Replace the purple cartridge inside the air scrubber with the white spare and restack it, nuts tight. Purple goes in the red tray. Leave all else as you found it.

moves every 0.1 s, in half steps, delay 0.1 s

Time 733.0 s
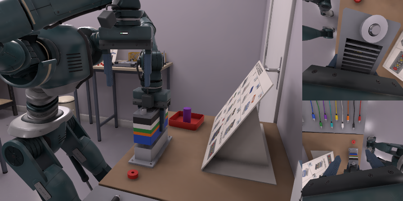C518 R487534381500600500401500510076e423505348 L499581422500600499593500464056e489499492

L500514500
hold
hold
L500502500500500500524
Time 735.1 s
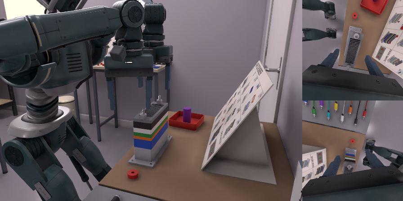C518 R487554386500600500400500492076e423512347 L502545434500600499593500464080e487479510

R500562500500490500500e495512497 L526502600
R500560500501490498500 L523530593502498501500
R500562500501488498500 L521554582
R500562500500488500500 L513578558
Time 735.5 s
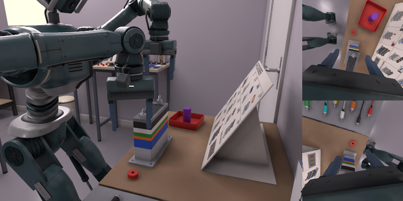C518 R487566387500600500401500485076e423514346 L507546453500600499594500465080e490477525

R500560500500490500500 L507594533
R500558500500490500500 L505604515
R500552500500490500472 L501604506500500500468
R500544500500492500500 L499598502
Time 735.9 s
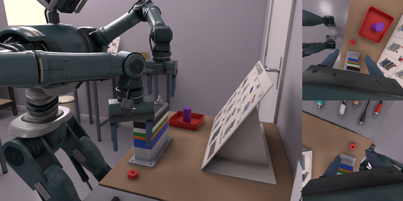C518 R487580387500600500403500477076e423519346 L509566461500600500594500465080e495484530

R501536498500494500500 L498588499
R501524498500496500500 L498566499
R498516499500496500500 L500542500
R499510502 L500524500
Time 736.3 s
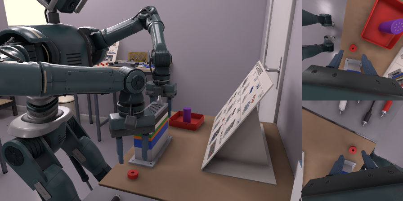C518 R487588386500600500404500471048e424521346 L509586461500600500594500465048e499494525

R500510500 L500514500
R500510500 L500508500
R500506500 L500506500
R500504500 L500504500
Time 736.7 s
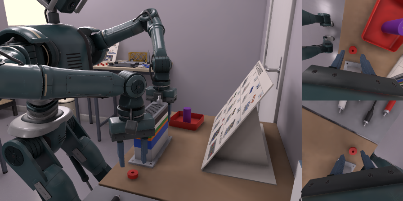C518 R487590387500600500404500471048e424522346 L509589461500600500594500465048e499495525

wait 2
L500500500
hold
R500500500
R500502500 L500502500
R500508500500494500500 L500508500500494500500
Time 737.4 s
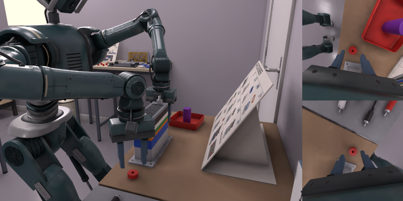C518 R487591387500600500404500471048e424522346 L509590461500600500594500465048e500495525

R500516500500488500500 L502516501500488500500
R499526502500484500500 L502528501500486500500
R499534502500484500500e506502499 L500534500500486500500
R500530500 L498530499
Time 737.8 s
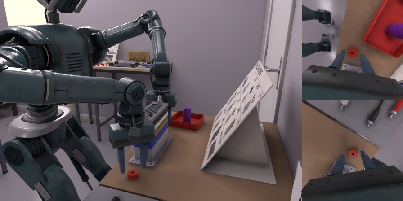C518 R486595387499600500408499462048e425523346 L509595461500600499596500473048e500497523

R502522501 L500522500500498500500
R499512502500498500500 L500510500
hold
hold
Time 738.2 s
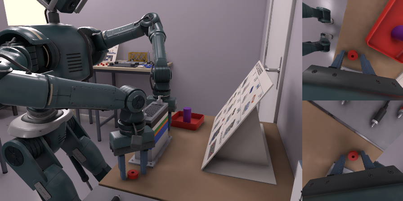C518 R487599387500600500409500459048e426524347 L509599461500600500597500476048e501499522

R501500498500502500472 L500500500500500500472
hold
hold
hold
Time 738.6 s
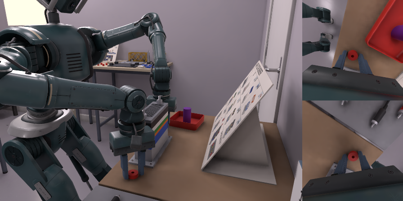C518 R487599387500600500409500460030e426524347 L509599461500600500597500476032e501499522

hold
hold
R500500500500500500492
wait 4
R500486500500496500500 L500488500
R500466500500490500500 L500470500
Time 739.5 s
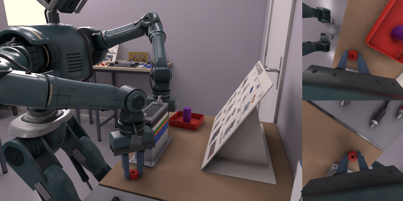C518 R487599387500600500409500459028e426524347 L509598461500600500597500476028e501499522

R499440502500476500500 L500444500500502500500
R499420502500462500500 L500424500500506500500
R500404500500454500500 L500410500500508500500
R500398500500450500500 L500404500502508501500
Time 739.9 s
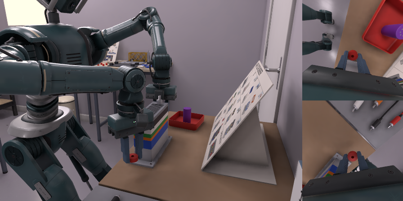C518 R487584387500600500420500440028e424521346 L509585462500600499596500473028e499493525

R500396500500448500500 L500402500502508501500
R502396501502448501500e504466505 L501400498500508500500
R504398509502448501500e512464508 L502400494500508500500
R507404519500448500500e521464511 L500404486500508500500
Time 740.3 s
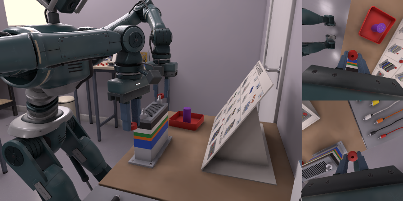C518 R487558388500600500454500411028e423512347 L509559461500600500594500466028e493482531

R513416532500446500500 L496410469500508500500
R517430544500446500500 L492418452500508500500
R523446557500448500500 L492436435500508500500
R526464567500450500500 L491458425501508498500
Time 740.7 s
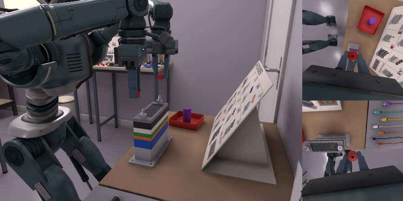C518 R490542397500600500494500400028e433505352 L507541451500600500592500460028e489477524

R523490557500456500500 L490488434500508500500
R516514539500466500500 L492512450500508500500
R509526520500474500500 L497524472
R504528509500482500500 L498528489498502499500
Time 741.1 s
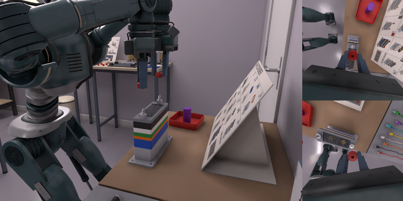C518 R494543407500600500522500402028e441504356 L506542440500600501590501456028e489480512

R501522503501490498500 L499524497
R500514500 L500516500
R500508500 L500510500
R500506500 L500506500
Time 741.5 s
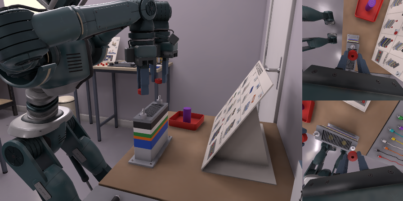C518 R494546407500600500526500404028e440506355 L506546439500600500589500455028e489481512

R500506500 L500504500
L500504500
hold
hold
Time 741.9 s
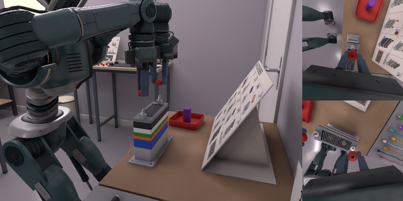C518 R494547407500600500526500404028e440506355 L506547439500600500589500455028e490481512

hold
R500512500500502500500 L502512501
R498528499e495502497 L502526501500502500500
R498538499e494510494 L502538501
R498540499e498514496 L500542500
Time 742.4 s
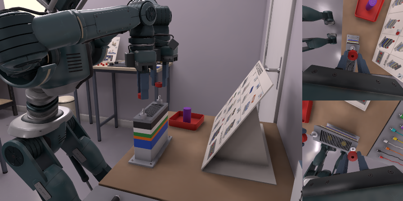C518 R494551407500600500525500403028e440508355 L506550440500600500589500454028e491483512

R500536500 L497536501
R501526498 L500524500
R500518500 L500518500
R500516500 L498516499
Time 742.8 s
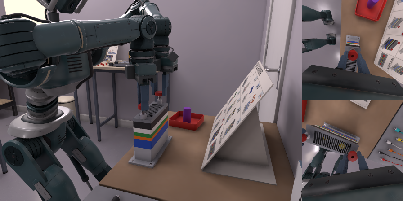C518 R494558407500600500526500403028e440510354 L506557440500600500589500454028e492485512

R500510500 L500510500
hold
hold
R500504500502548501500 L500504500500546500500
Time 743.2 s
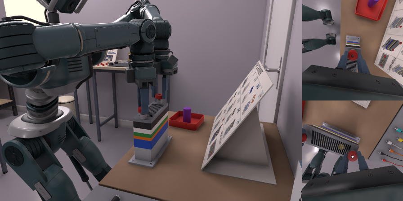C518 R494560407501600500526500403028e440510354 L506559440500600500589500454028e492486511

R500504500502594501500 L500504500500592500500
R500504500500608500500 L500504500500608500500
R500504500500610500500e499490502 L500504500499610502500e513520506
R500504500502610501500 L501504498499610502500
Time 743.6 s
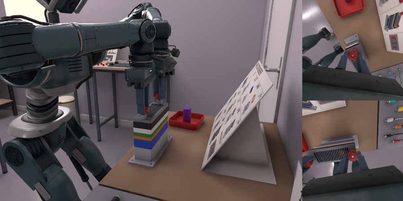C518 R494560407501600500461500408027e439510354 L506559440500600500543500410028e494490512

R499504502502610501500 L501504498500610500500
R499504502502610501500 L501504498499610502500
R501504503502608501500e499490502 L501504498499610502500
R501504503502610501500 L501504498499610502500
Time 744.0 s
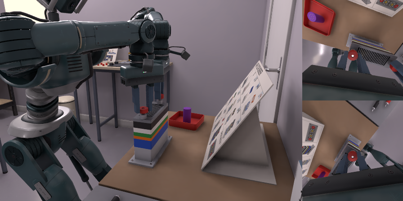C518 R494560407501600499403501477027e439507354 L506559440500600500452500412028e497495514

R501502503502596501508 L500504496499594502507
R501502503502516501500 L500502496497518501500
R501502503503434499514 L500502496497436501515
R501502503503398499513 L499504497500398500512e490478496
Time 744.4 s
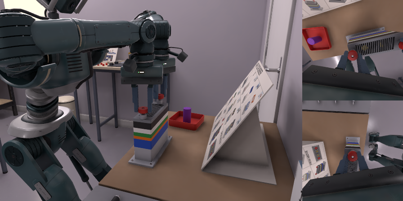C518 R494560407500600500400500501032e439507354 L506559440500600500432500426032e498497514

R500500500500392500500 L500500500501392498500
R500500500500392500500e503500502 L500498500500392500500
R500500500500392500500 L502500501500392500500
R500500500501392498500 L502500501500392500500
